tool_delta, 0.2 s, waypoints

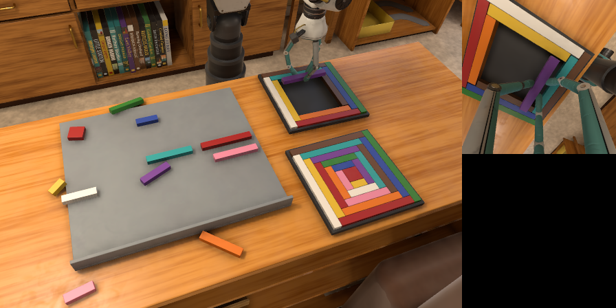R 247 729 907, 5 100 2, -30 0 95, 28, tips 0 -17 200, 19 11 200, -19 11 200. Base. Camera 776, 3 78 63, 100 -4 0

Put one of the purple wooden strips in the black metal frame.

R502502510500500499485t500509497i499494499m501493499 B500500500
